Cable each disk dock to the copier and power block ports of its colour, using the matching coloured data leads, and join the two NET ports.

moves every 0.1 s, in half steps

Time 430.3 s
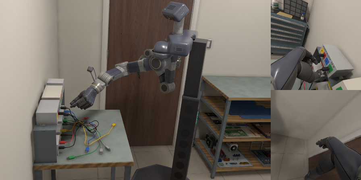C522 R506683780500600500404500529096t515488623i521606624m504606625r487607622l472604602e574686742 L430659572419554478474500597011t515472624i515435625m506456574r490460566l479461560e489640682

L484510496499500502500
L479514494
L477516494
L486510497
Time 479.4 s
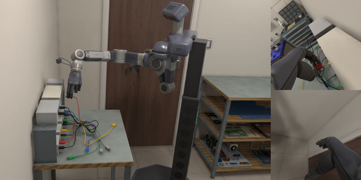C522 R506683780500600500404500529096t515488623i521606624m504606625r487607622l472604602e574687742 L418662606489599496483502599011t515466624i524440625m507440626r490457556l478459551e483618683

L488498498e492494488
Le499496497
hold
hold
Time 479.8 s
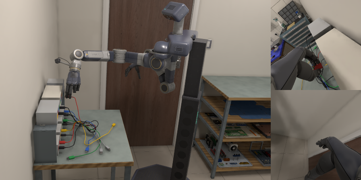C522 R507683780500600500404500529096t515488623i521606624m504606625r487607622l472604602e575686742 L417661606489599496484502599011t515466624i524440625m507440626r490457556l478459551e482618682

L494496498498500499500
L488496498
L488498498
L492498497
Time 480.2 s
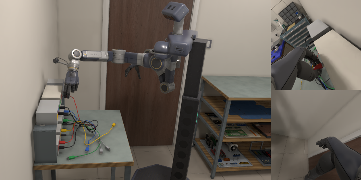C522 R506683780500600500404500529096t515488623i521606624m504606625r487607622l472604602e575686742 L415661606490599495484503599011t515466624i524440625m507440626r490457556l478459551e481618680

L494498498
L496498499
L496498499
L496498500
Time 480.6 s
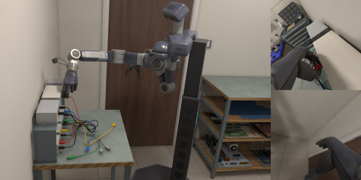C522 R507683780500600500404500529096t515488623i521606624m504606625r487607622l472604602e575686742 L414661605490599495483503599011t514466624i524440625m507440626r490457556l478459551e480618678

L494498500
L493498502t505474490m499515493
L493498502
hold
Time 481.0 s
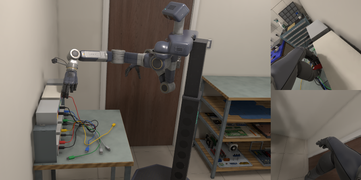C522 R507683780500600500404500529096t515488623i521606624m504606625r487607622l472604602e574686742 L413661605490599495483503598011t513466624i524440625m507440626r490457556l478459551e480618678

hold
Lt507470487i498514495m498518492
L492498504t507465483i497517493m498520490
L490500505t508465482
L492500504499500502500t507464482m502518491
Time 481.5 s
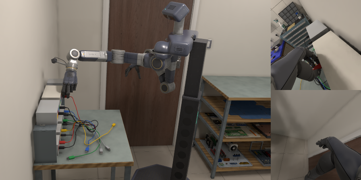C522 R507683780500600500404500529096t515488623i521606624m504606625r487607622l472604602e574686742 L413661606490599495483503599010t514466624i524440625m500442625r490457556l478459551e480618677

L492498504i497518492m505515492
L489498502
L486500503i497519492m500519490
L486502503
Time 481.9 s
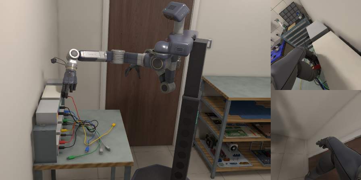C522 R507683780500600500404500529096t515488623i521606624m504606625r487607622l472604602e574686742 L412661605490599495482504598011t513465624i523439625m507440626r490457556l478459551e479618677

hold
L485500505
hold
hold
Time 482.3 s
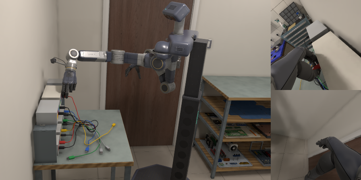C522 R507683780500600500404500529096t515488623i521606624m504606625r487607622l472604602e574686742 L412661605490599494482504598010t513465624i523439625m505440626r490457556l478459551e479618676

L495498502t509468485i498517493m500518491e502494505
L503498499t508476490i498513495m501514493r500499500e507494511
L503498499t507483495i499510497m501510496e500494504
Lt505487496i499507498m502508497
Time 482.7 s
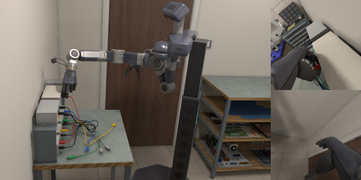C522 R506683780500600500404500529096t515488623i521606624m504606625r487607622l472604602e574686742 L412661605490599495483503598011t514466624i524439625m506440626r490457556l478459551e480617677

L502498501501496503500t505490497i499506498m500507497
L502498501501490503500t504491498i499505499m500506498
L504498501502486501500t503493498i499504499m500505498
L508498501504482501500t502493498m500504498r500501501l501500501
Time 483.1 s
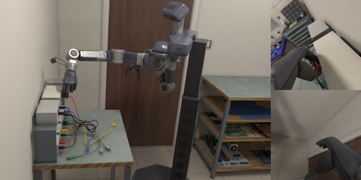C522 R506683780500600500404500529096t515488623i521606624m504606625r487607622l472604602e575686742 L413661606489599495476502597013t515468625i524439626m506440626r490457556l478459551e479617677

L511498500504478501500t502494498i500503499r500501502l501500502
L513498499502478501500i500502499r500501503l501501503
L511498500502486501500t500494499m500503499
Lt499494499r500501502l500501502
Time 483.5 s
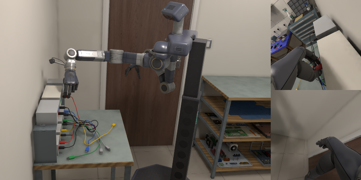C522 R506683780500600500404500529096t515488623i521606624m504606625r487607622l472604602e575686742 L414661606489599495463500593014t517469625i524440625m506440626r490458559l479459553e478617674

Li499500500r500501502l500500502
hold
L504498500t498495498
L505498498r500500501
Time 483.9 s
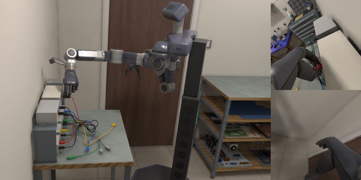C522 R506683780500600500404500529096t515488623i521606624m504606625r487607622l472604602e575686742 L414661606489599496463500593014t517469625i523440625m507440626r490459561l478460555e478617674

L508498496t498495499l501501501
Lt499495499
Li500501500
hold
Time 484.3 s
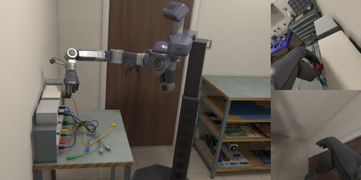C522 R507683780500600500404500529096t515488623i521606624m504606625r487607622l472604602e575686742 L415661605489599496463500593013t515468625i523440625m506440626r490459561l479460556e478617674

hold
hold
Lt501494498i500502499r500501501
Lt501487496i500505498m499507497r499500500
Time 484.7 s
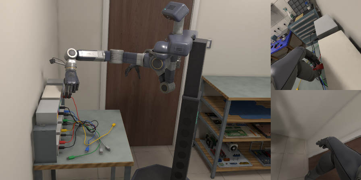C522 R506683780500600500404500529096t515488623i521606624m504606625r487607622l472604602e575686742 L415661605489599496463500593013t515468624i523440625m506440626r490459562l479461556e478617674

L498498499t502480493i499508497m499511495r500500498l500499498
L494498498t503478492i498510497m499512494
L492498499500500500500t503476491i498512496m500512494r500500497l500499498
L492500499t504474489i498513495m500514493r500499497l500499498
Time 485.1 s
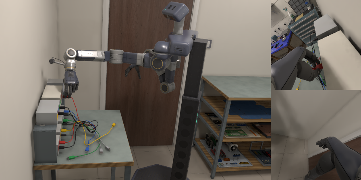C522 R507683780500600500404500529096t515488623i521606624m504606625r487607622l472604602e575686742 L415661605490599496462500593009t514465624i524440625m506441626r490459559l479459554e477617673

L489500500t505471487i498515494m500515492l500499498
L485500501m500516492r500499498l500499498
L482500502r500499498l500499498
L478502502
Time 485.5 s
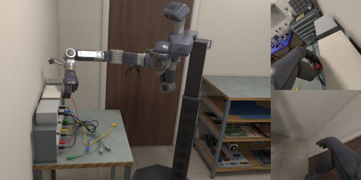C522 R507683780500600500404500529096t515488623i521606624m504606625r487607622l472604602e574686742 L415661605491600496461501592009t514464623i525440625m507440626r490457557l478458551e477617671

L474500501
L471500502
L470502502
L469502503
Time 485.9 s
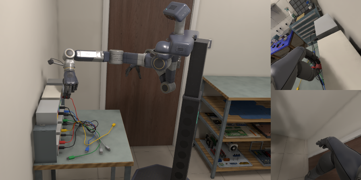C522 R507683780499600500404499529096t515488623i521606624m504606625r487607622l472604602e574686742 L414662605492600495460501592008t512463623i525440625m507438627r490457556l478458551e476617670

L470500502
L471496504
L472496507
L473500509
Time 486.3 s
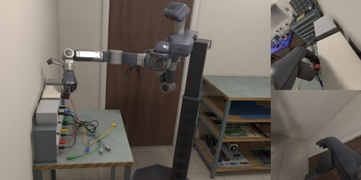C522 R507683780499600500404499529096t515488623i521606624m504606625r487607622l472604602e574686742 L413661604492600495460501592007t509461622i525440625m508436627r490457556l478458551e475617669

hold
hold
hold
L476502513
L479502516t509478491i496514495
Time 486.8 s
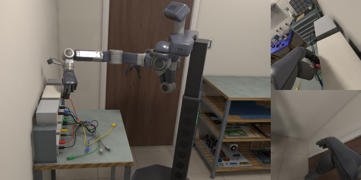C522 R507683780499600500404499529096t515488623i521606624m504606625r487607622l472604602e574686742 L413661604491599495460501592002t510455620i525439625m508435628r490457556l478458551e475617669

L481504516t507484493
L485502518e504492512
L489502519
L490502522t507485494
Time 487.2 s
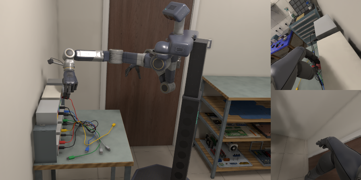C522 R507683779500600500404500529096t515488623i521606624m504606625r487607622l472604602e574686742 L413661605490599495461501592003t511454620i524438626m508435628r490457556l478458551e476616671

Lm497521491
hold
hold
hold
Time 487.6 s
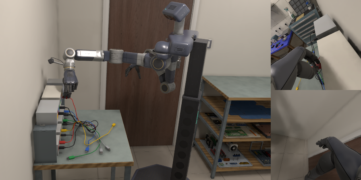C522 R507683780500600500404500529096t515488623i521606624m504606625r487607622l472604602e574686742 L413661606490599495461501592001t512455621i523437626m504440627r490457556l478458551e477616672

hold
hold
hold
L494500504t504486493m501515492
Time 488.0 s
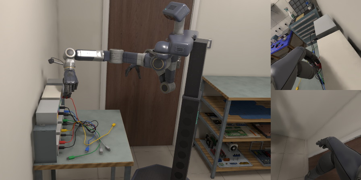C522 R507683780500600500404500529096t515488623i521606624m504606625r487607622l472604602e574686742 L414661606490599495461501592001t513455621i523437626m504441627r490457556l478458551e477616672

L502498501t503496498i500510497m501509495r500501502l501502502
L502498501t502510502i500501499m502499498r500502507l501502506
L501498503t501515502i501495500m501491500r500502509
L503486503t501517503i500494500m501489501l500501504
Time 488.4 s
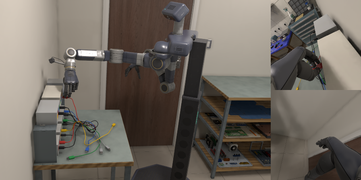C522 R506683780500600500404500529096t515488623i521606624m504606625r487607622l472604602e574686742 L414660607490599496463500593013t515466623i524436625m505438625r490460563l479460556e477616674

L515472501500502500500t501514502i500495500m502491500r500500504
L539470504501506498500t500505501i500498500m502495500l500500502
L562474510501512496500t500500499m501500500l500500502e531488554
L575484515502516494500t500498500i500501500e536488558
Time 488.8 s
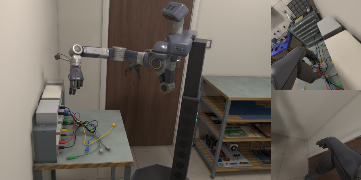C522 R506683780500600500404500529096t515488623i521606624m504606625r487607622l472604602e575686742 L423655608491600497469500595025t515473624i524433625m507432625r490459566l478460558e482614681

L576494513503518492500
L562498510501518492500l500501501
L544500508501516492500
L523500502500510496500
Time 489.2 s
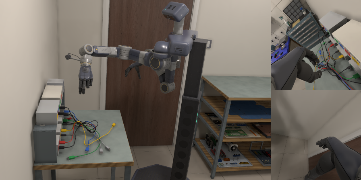C522 R507683780500600500404500529096t515488623i521606624m504606625r487607622l472604602e575686742 L435654611496600499481500598023t515472625i524434625m507434625r490459566l478461560e489614691

L507500498501504498500
hold
hold
hold
Lt500504501i500494502m499504498
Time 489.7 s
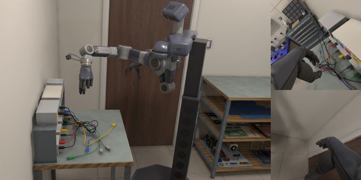C522 R506683780500600500404500529096t515488623i521606624m504606625r487607622l472604602e575686742 L436655610497600499482500598023t515472625i524434625m507434625r490459566l478461560e490614691

Lt500516502i498481503m499516486
Lt500530501i495469501m499521469
Lt500534498i495468497m500519459
Lt500525496i494479495m501507465
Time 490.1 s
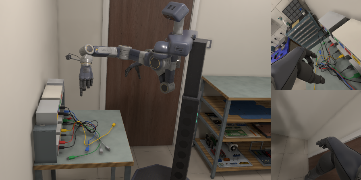C522 R506683780500600500404500529096t515488623i521606624m504606625r487607622l472604602e575686742 L436654610497600499482500598054t515499626i520404627m505456595r490459566l478461560e490614691

Li496491497
Lm500500492
Li499497499m500500497
hold
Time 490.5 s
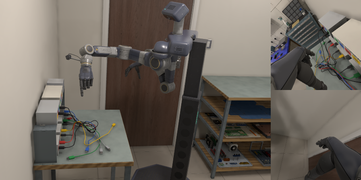C522 R506683780500600500404500529096t515488623i521606624m504606625r487607622l472604602e575686742 L436654610497600499482500598071t515512623i516395624m506457575r490459566l478461560e490614691

hold
L501508509t500489501i499506501
L501516520499504502500t500483501i499511501
L502522524500508506500t500484501i500512501
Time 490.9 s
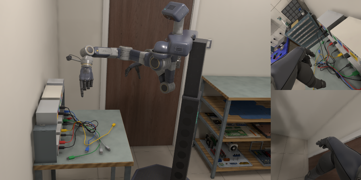C522 R506683780500600500404500529096t515488623i521606624m504606625r487607622l472604602e575686742 L435657613496600499484500599054t515499624i515404625m506457574r490459566l478461560e491615693

L501524526499510508500t500487500i500513500e522508521
L501524526499512508500t500486500i500513500
L499524525499512508500t500486500i500513500
L499524525499512508500t500487500i500512500
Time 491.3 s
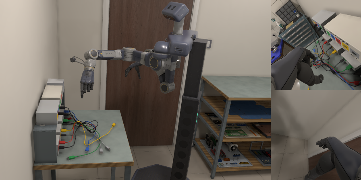C522 R507683780500600500404500529096t515488623i521606624m504606625r487607622l472604602e574686742 L435662618490599499492500600033t515485624i515418625m506457574r490459566l478461560e497618698

L500524523499512508500t500490500i500512500
L498526523500512506500t500492500i500512500
L496528522502512507500t500492500i500512500
L495528519501512509500
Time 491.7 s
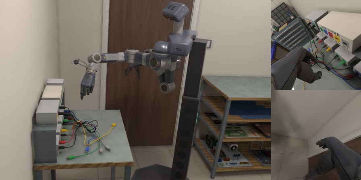C522 R506683780500600500404500529096t515488623i521606624m504606625r487607622l472604602e574686742 L433669625483599501502500600013t515473624i515434625m506457574r490459566l478461560e503622702

L493528519501512509500t501495499i501507499m500500499r500500499l501499499e519510511
L492528516501512509500t500499500i500503500m500500501r499500500l501500500
L490528516499512508500t500498499i500503499m500500501
L489530513500512506500t500489497i501511497m500500498r500500498l500500499
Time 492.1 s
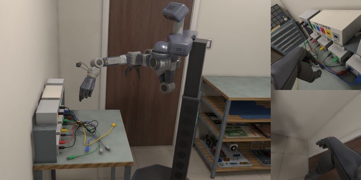C522 R506683780500600500404500529096t515488623i521606624m504606625r487607622l472604602e574687742 L431675628478598502511500599008t515470624i516438625m506457574r490459566l479461559e507625704

L486530510502512507500t499500500i500501500m500499500r500501500l500499500
L483528505503512510500t500493498i501507498m500500498r500500499l500500499
L482528502503512510500t500504502i499495502m500500501r500500501l500500501e499506497
L483530500502512507500t501496499i501504499l501500500
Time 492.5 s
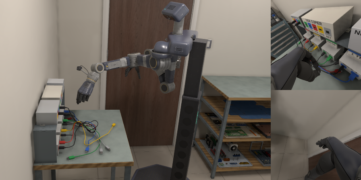C522 R506683780500600500404500529096t515488623i521606624m504606625r487607622l472604602e574686742 L427681630473596506520500598000t515464623i516444624m506457573r490460565l479461559e507628703

L482530502502512507500t501488496i502511496m500500498r500499498l500500498
L482530502501512509500t500502501i500496501m500500501r500500501l500500501
L485530501502512507500i498492502l500500501
L485530501502508505500
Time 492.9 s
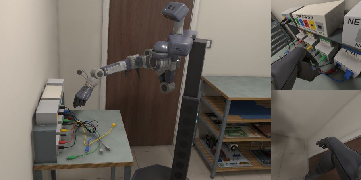C522 R507683780500600500404500529096t515488623i521606624m504606625r487607622l472604602e575686742 L422689631468594510530500595002t515466624i516441625m506457574r490460566l479461560e506631702

L485530501e491512490
L487532501
L489532502
L491530501
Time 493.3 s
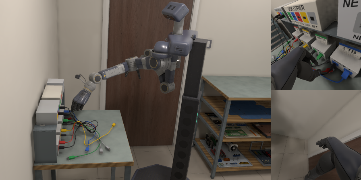C522 R506683780500600500404500529096t515488623i521606624m504606625r487607622l472604602e575686742 L419697632468594510530500595004t515467624i515439625m506457575r490460566l479461560e505635699

L491526501499502502500
L496514500
hold
hold
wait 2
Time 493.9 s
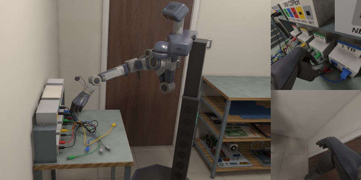C522 R507683780500600500404500529096t515488623i521606624m504606625r487607622l472604602e575686742 L418699632467594510531500595005t515467624i515439625m506457575r490460566l479461560e505637698

L497506497
L493512495503500499500
L492514493
L492514493
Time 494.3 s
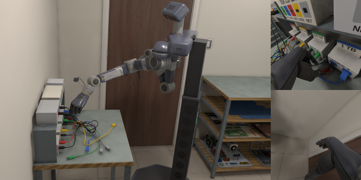C522 R506683780500600500404500529096t515488623i521606624m504606625r487607622l472604602e575686742 L416702631468594511531499595005t515467624i515439625m506457575r490460566l479461560e503638697

L493514495
L493514495
L494516498e491506490
L498516499e496506494
